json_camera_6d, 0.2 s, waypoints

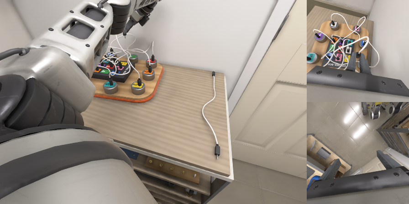R 479 212 -32, 0 73 69, -66 -52 55, 110. L -125 -329 641, -66 37 65, 31 -65 69, 12. Base. Head 49 44. Camera 424, 0 -73 -69
{"right": {"position": [0.479, 0.212, -0.032], "rotation": [-0.752, 0.453, -0.478, -0.659, -0.518, 0.545], "gripper": 0.110}, "left": {"position": [-0.125, -0.329, 0.641], "rotation": [-0.679, -0.663, -0.316, 0.314, -0.651, 0.691], "gripper": 0.012}, "base": [0.000, 0.000, 0.000], "head": [0.850, 0.759]}

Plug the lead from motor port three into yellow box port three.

{"right": {"position": [0.479, 0.212, -0.032], "rotation": [-0.752, 0.453, -0.478, -0.659, -0.518, 0.545], "gripper": 0.110}, "left": {"position": [-0.142, -0.305, 0.642], "rotation": [-0.682, -0.660, -0.315, 0.311, -0.652, 0.692], "gripper": 0.000}, "base": [0.000, 0.000, 0.000], "head": [0.849, 0.759]}
